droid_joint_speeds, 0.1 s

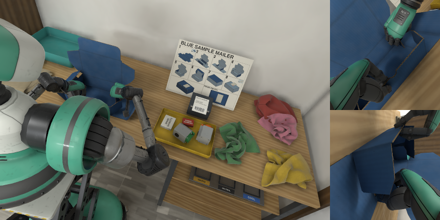R joints 23 38 -29 103 60 -48 -78, 537 -132 32, 63 0 -78, 2 100 1, 0, tips 16 45 122, 22 57 125, 4 55 125, -13 53 120, -27 52 109. L joints 10 13 -31 125 5 -81 13, 425 30 65, 6 -4 -100, -91 40 -7, 0, tips 17 -38 124, 21 -51 126, 5 -47 123, -13 -47 122, -28 -49 109. Torso joints 255. Base. Camera -229 -397 854, 67 1 -75, 17 -98 14

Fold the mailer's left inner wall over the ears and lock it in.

[-0.40, 0.00, 0.03, 0.26, -0.75, 0.61, 0.10, 1.00, -0.007, -0.025, 0.020, 0.000, 0.010, 0.010, -0.005, 0.018, 0.007, 0.000, 0.000, 0.000, 0.000, 0.000, 0.000, 0.02, 0.00, 0.01, -0.02, 0.02, 0.01, -0.01, 1.00, -0.005, 0.026, 0.015, 0.005, -0.015, 0.010, 0.000, 0.000, 0.000, 0.000, 0.000, 0.000, 0.000, 0.000, 0.000, 0.000, 0.000, 0.000, 0.00]
